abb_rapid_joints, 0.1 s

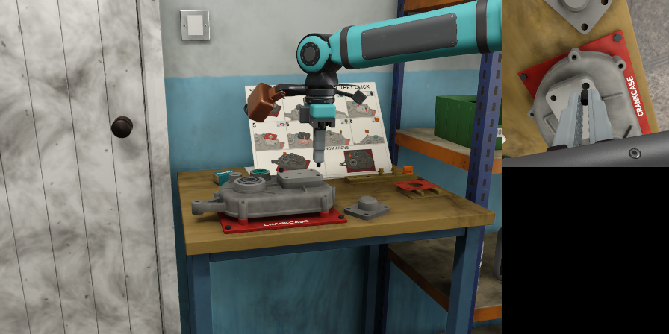R joints -14 1 96 0 82 -43, 653 144 133, 0 1 -100, -84 55 0, 8. Camera -40 819 360, 79 -56 -25, -58 -81 -2
MoveAbsJ [-13.6,1.0,96.2,0.3,82.4,-43.1], vmax, fine, tool0;
g_MoveTo 8.5;

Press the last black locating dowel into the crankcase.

MoveAbsJ [-13.6,1.1,96.8,0.4,81.7,-43.1], vmax, fine, tool0;
g_MoveTo 0.0;
